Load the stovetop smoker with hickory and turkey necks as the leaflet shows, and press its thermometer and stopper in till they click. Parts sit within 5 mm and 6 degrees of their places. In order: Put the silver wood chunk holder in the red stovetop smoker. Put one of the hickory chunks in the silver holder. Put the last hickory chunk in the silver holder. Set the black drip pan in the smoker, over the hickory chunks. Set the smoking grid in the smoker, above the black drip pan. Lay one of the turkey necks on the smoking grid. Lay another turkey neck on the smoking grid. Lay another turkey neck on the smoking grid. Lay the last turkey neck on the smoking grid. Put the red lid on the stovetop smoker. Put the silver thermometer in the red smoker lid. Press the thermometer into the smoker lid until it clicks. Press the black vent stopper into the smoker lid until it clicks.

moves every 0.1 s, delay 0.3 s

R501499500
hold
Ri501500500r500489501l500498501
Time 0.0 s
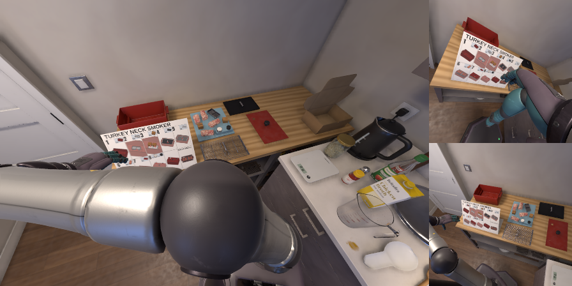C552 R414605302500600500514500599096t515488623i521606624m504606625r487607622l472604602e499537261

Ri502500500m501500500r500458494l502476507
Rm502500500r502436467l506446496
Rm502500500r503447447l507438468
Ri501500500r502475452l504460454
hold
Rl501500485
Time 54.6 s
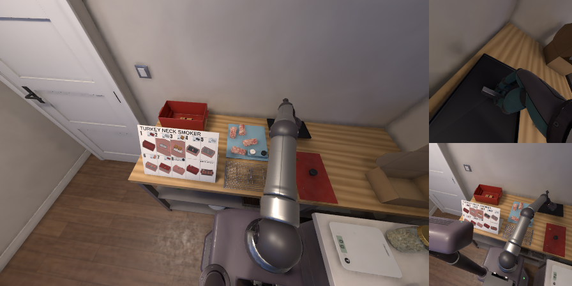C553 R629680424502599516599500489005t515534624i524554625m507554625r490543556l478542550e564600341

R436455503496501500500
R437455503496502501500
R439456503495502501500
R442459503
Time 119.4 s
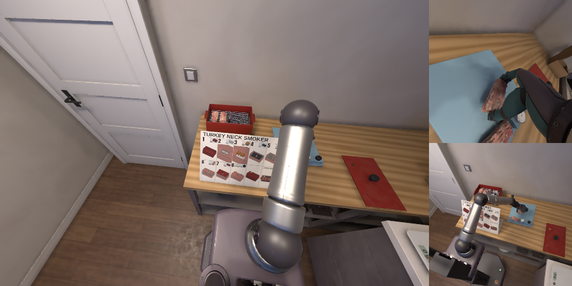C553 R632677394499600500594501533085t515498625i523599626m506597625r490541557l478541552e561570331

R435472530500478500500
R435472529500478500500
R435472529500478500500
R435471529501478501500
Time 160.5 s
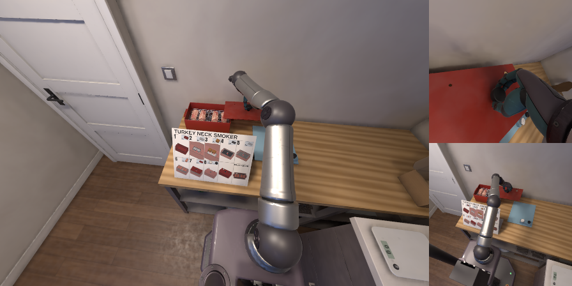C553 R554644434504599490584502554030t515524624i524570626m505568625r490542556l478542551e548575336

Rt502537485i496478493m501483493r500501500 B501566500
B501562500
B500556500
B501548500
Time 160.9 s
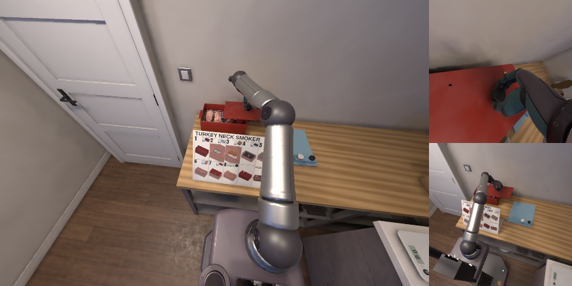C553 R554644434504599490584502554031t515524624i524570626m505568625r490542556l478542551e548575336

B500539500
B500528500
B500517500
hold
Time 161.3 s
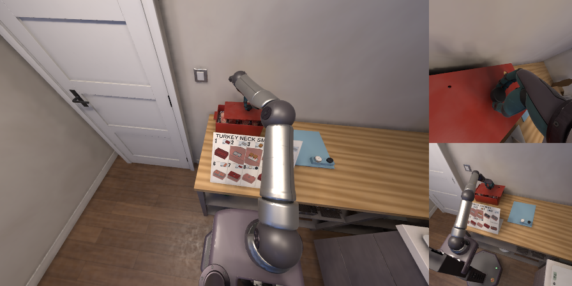C553 R555644434504599490584502554031t515524624i524570626m507569625r490543556l478542551e549575336

hold
hold
hold
hold
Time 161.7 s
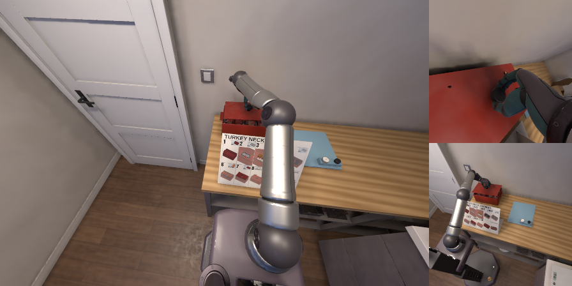C553 R555644434504599490584502554031t515524624i524570626m507569625r490543556l478542551e550575336

hold
hold
hold
R496501500501501499500
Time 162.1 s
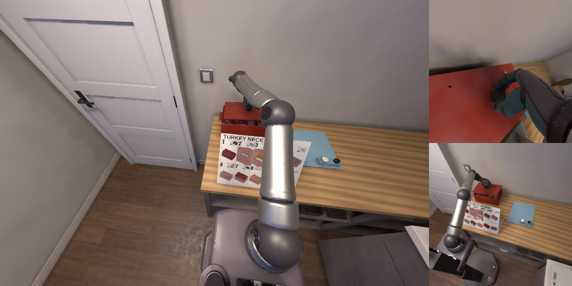C553 R554644434504599490584502554031t515524624i524570626m507569625r490543556l478542551e548575336

R492505502501502497500
R491509502t504537485
R494510501
R498509500
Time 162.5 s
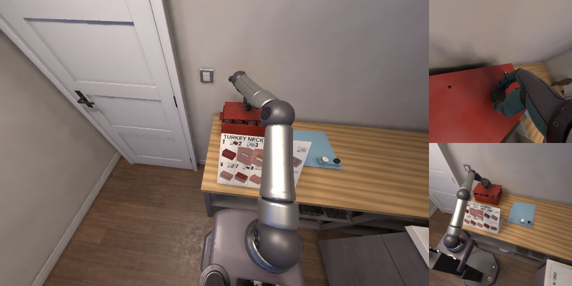C553 R554644434504599490584502554031t514524624i524570626m507569625r490543556l478542551e548575336

R501508499
R501509498
R501510499
R499508503
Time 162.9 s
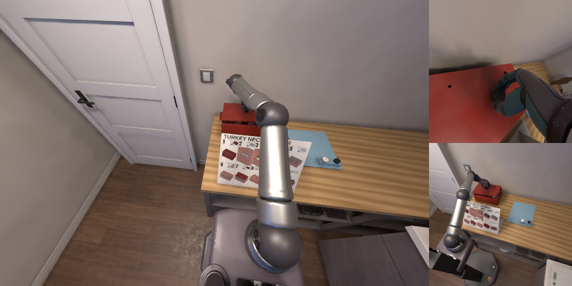C553 R552648435506599491585500552031t515524624i524570626m507569625r490543556l478542551e546578337

R497506508502500501500
R498505507504500502500
R499506502506500502500
R501507497507500503500
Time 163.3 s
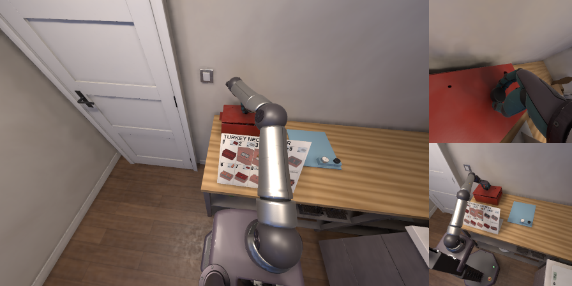C553 R552652436506599491585500552031t515524624i523570626m507569625r490543556l478542551e545580338

R501507495507500503500
R502505494506500503500
R502503494
hold
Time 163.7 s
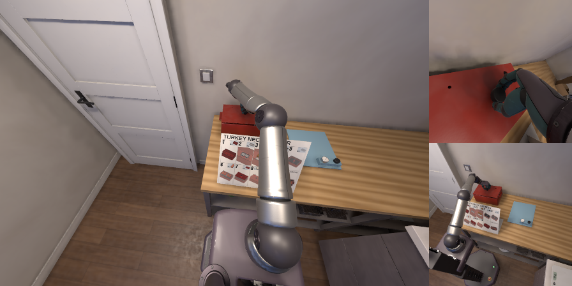C553 R552654437504600496585498552031t514524624i523570626m507569625r490543556l478542551e545580339

hold
R501498497
Rt505537485
hold
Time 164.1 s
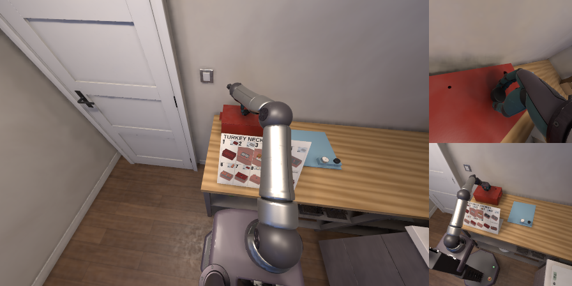C553 R552656437502600500585498552031t514524624i523570626m507569626r490543556l478542551e548577337

hold
R501497499
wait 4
R501497498
hold
hold
R501499498t504527491i498484495m499487495
Rt501508498i499495499m500496499
Rt500499500i500501500m500501500
Rt500497500i500504500m501504500
Rt500495500i500505500m500505500
Rt500488499i499513499m500513499r500500503l500499501
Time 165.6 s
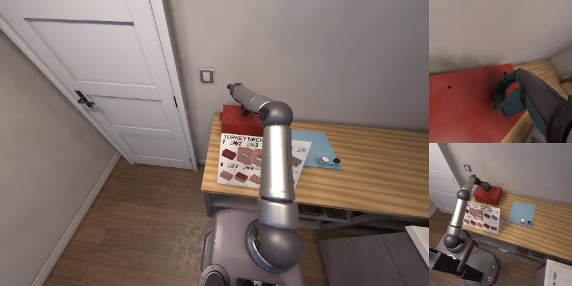C553 R552656436502600500585498552032t515523624i524570626m506569626r490543556l478542551e548576337

Rt500491500i500508500m500509500r500498506l501498505
Rt500495500i500504500m500505500r500498504l500498504
Rr500498506l501499506
Rt500502500r500499505
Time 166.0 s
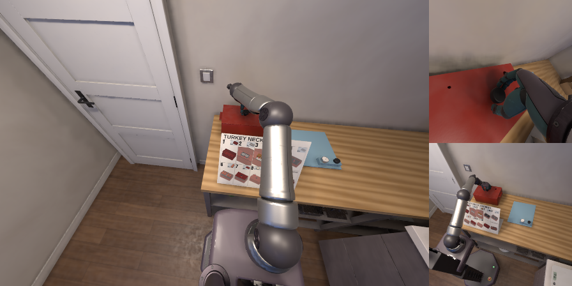C553 R552656437502600500585498552050t515515624i523580625m507578625r490543557l478541551e548576337

R501497498l501500504
R503488497500499500500
R509480493
R524479484500496500500
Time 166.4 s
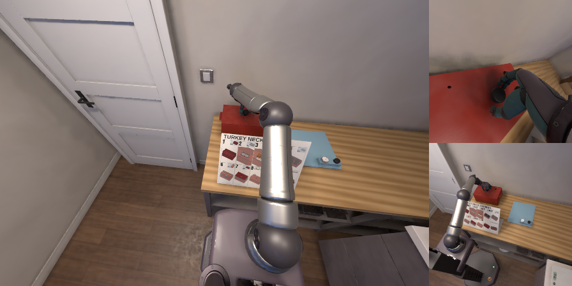C553 R552656437502600500585498552053t515513624i524581626m507581626r490541564l479540558e548576337

R541485473500494501500
R554494465500492501500
R561501460500491501500e541466468
R562506459500491500500e541471468
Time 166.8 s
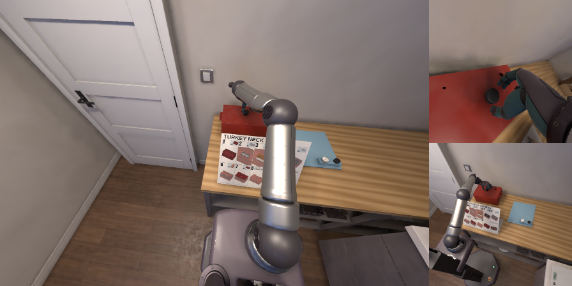C553 R556651434502600500584498554053t515513624i524581626m507580626r490541566l479540559e549573335

R563508458499490500500
R562509458500490500500
R563509458500490501500
R563510458500491501500
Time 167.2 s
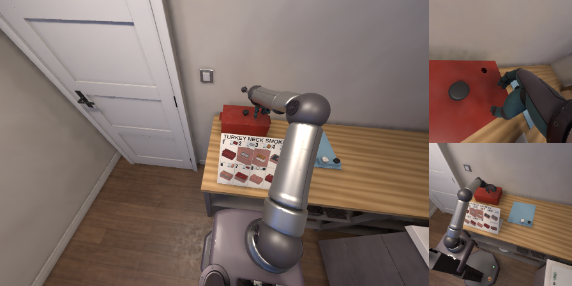C553 R573652423502600501579498561053t515513624i524581626m507580626r490541566l479540559e560562326

R563511458500491501500
R562511458500491500500e535494470
R562512459500490500500t500498500i500502500m500502500
R562511459500490500500
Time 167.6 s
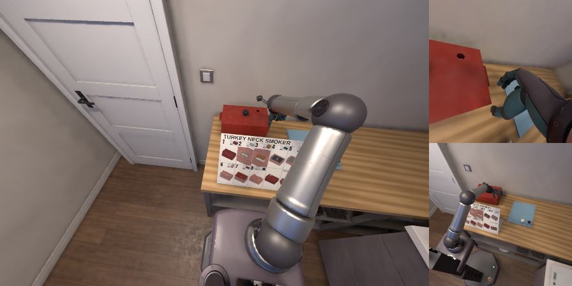C553 R592655411501600500572499569053t515513624i524581626m507580626r490541566l479540559e571556316

R562511459500490500500
R562512458500491500500
R562512459500491500500
R562512459500491501500
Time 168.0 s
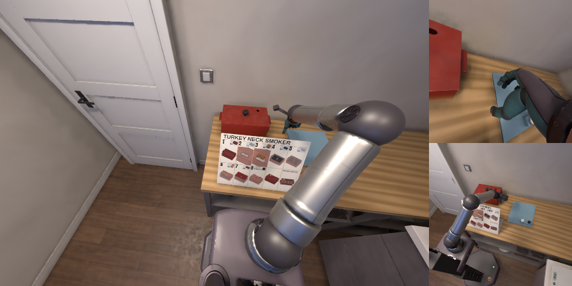C553 R611658399501600500565499576055t514512624i524582626m507582626r490541566l479540559e581554307

R563512459500491501500e555525452
R563512459500491500500e557532446
R563511458500490500500e555538443
R563511458500490500500e551544442
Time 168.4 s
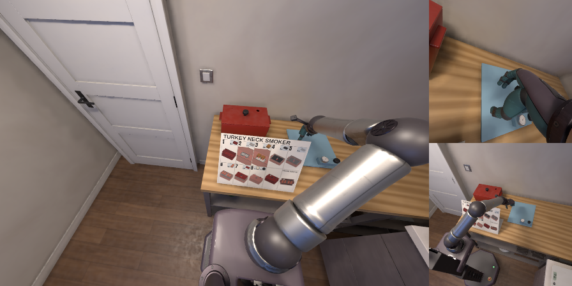C553 R629662387501600500557500582056t514511624i524582626m507582626r490541566l479540559e594556297

R562511459500490500500e545548443
R560511460500491500500e539551447
R555510463500492500500
R546508468500493500500
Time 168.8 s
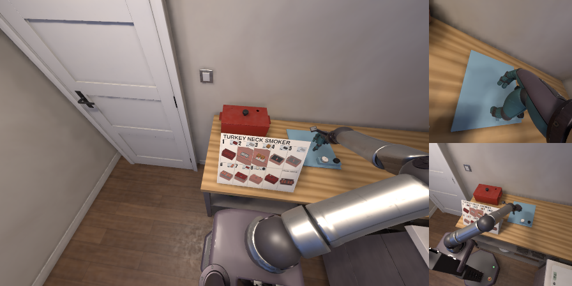C553 R648666375500600499548501588056t514511624i524582626m507582626r490541566l479540559e610566280

R535506475500494500500
R521504484
hold
hold
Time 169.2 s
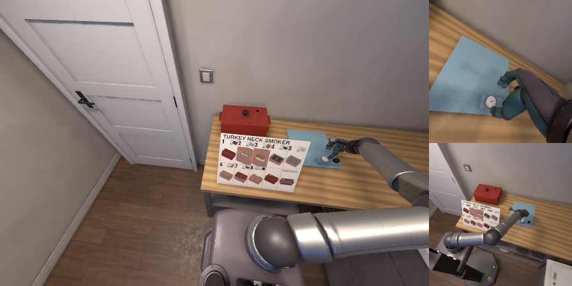C552 R665670364500600499541501591056t514511624i524582626m507582626r490541566l479540559e621581266

hold
R500499499
hold
R498499500
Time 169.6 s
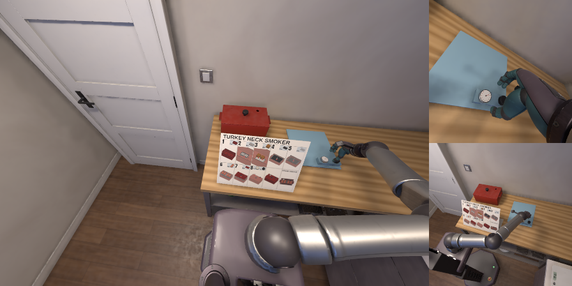C553 R669671361500600499538501592056t514511624i524582626m507582626r490541566l479540559e623586262

R491502503501500500500
R485505505
R486510504
R490514502
R495521500
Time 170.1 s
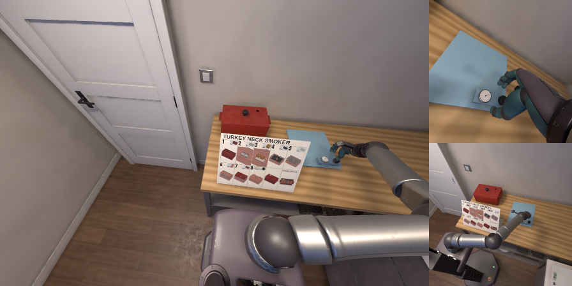C552 R668671361500600499538501592056t514511624i524582626m507582626r490541566l479540559e623586262

R498526500
R499528499
R499525499e504515503
R499517499e503512501
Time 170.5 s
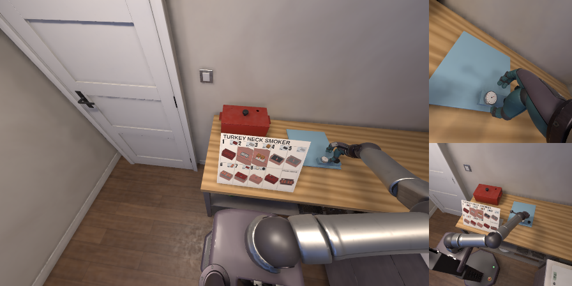C553 R665675363500600500538500592056t514511624i524582626m507582626r490541566l479540559e623586264

hold
hold
Rt501508500i500493500m500492500
Rt501513500i500488500m500488500
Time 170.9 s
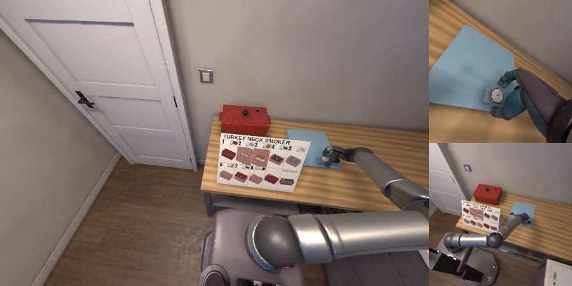C553 R665683363500600500538500592056t514511624i524582626m507582626r490541566l479540559e624591265

Ri500488500m500488500
Rt500510500i500487500m500487500
Rt500499500i500498499m500499499
Rt501511497i499494498m499495497r500500499l500500499
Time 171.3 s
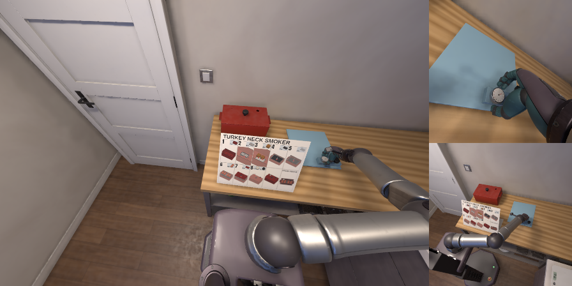C553 R665684363500600500538500592044t515517624i524577626m507576626r490541566l479540559e624591265

Rt502524493i498490496m499491495r500500497l500500497
Rt503532490i498486496m499487495
Rt502529491i498485496r500500497
Rt502530490i498484496m500486495r500500497l501501498
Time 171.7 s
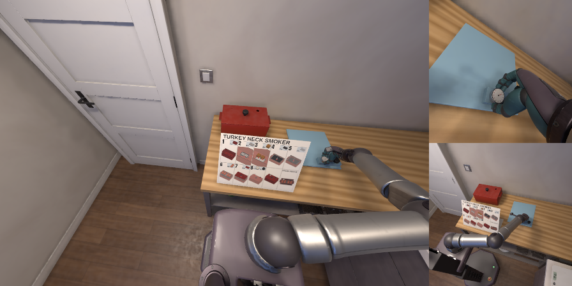C553 R665684363500600500538500592035t515520624i524570625m507570625r490541565l479540559e624591265

Rl501501498
Rr500500497l501501498
Rr500500497l500500498
hold
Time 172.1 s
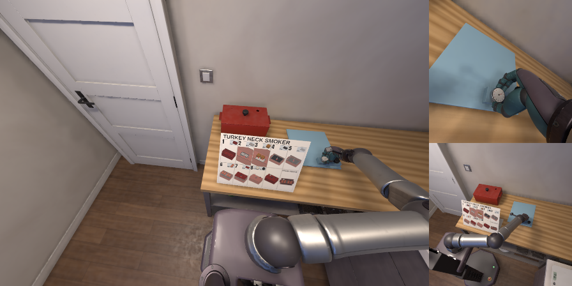C553 R665684363500600500538500592032t515523624i524570625m506569625r490541562l479540556e624591265

Ri498483495r500501497l500500498
hold
hold
R498498500r499501499l500501499
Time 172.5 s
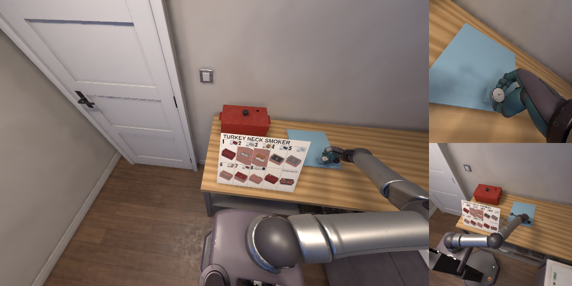C553 R665684363500600500538500592032t515524624i524570625m506570625r490541558l479540553e624591265

hold
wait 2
R499497499
R499487499
R498474499
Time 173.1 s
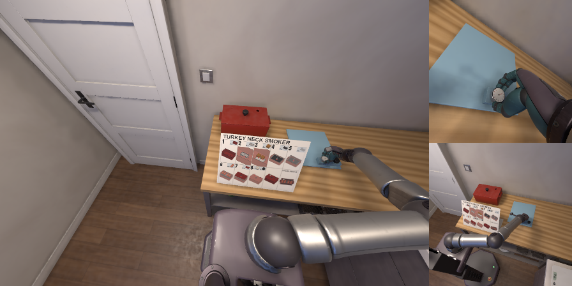C553 R665684363500600500538500592032t515524624i524570625m506570625r490542556l478542551e624591265

R495457502
R489444506
R476444515501499500500e486464502
R462451524500498500500e484464510
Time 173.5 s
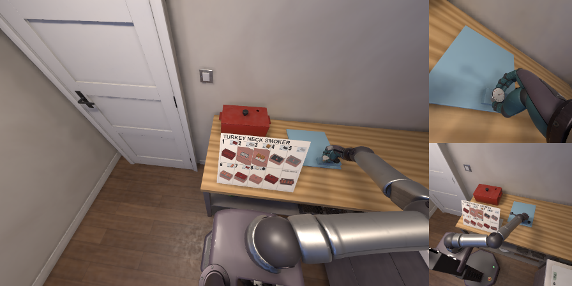C553 R665680363500600500538500592032t515524624i524570625m506570625r490542556l478542551e624589265

R449464533500497500500e483467520
R441474538500497500500e481469528
R438481541500496500500e480472533
R437484541500496500500e478475535
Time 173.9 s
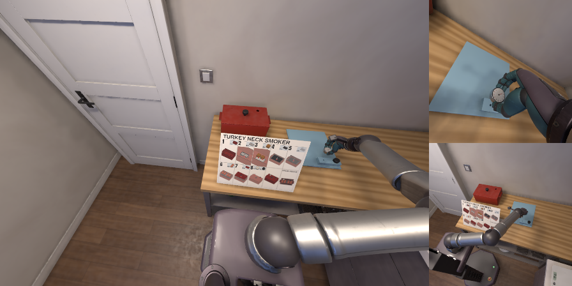C552 R658664368500600500537500593032t515524624i524570625m506570625r490542556l478542551e620579265

R437485541500496500500e477477537
R436485541500496500500e476479537
R436484541e475481537
R436485541500496500500
